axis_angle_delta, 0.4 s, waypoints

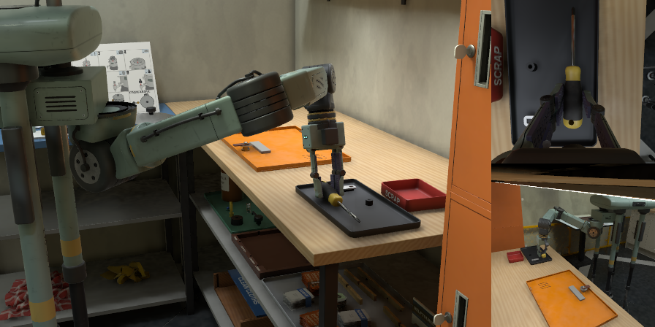R 696 91 33, 5 -25 -97, -98 -20 0, 32. Base. Camera 407 -1175 482, 8 95 -29, 100 -9 -2

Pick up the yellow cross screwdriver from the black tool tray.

position: 0.0 0.4 3.7; rotation: 1.00 0.01 0.07 0.5; gripper: 0.1
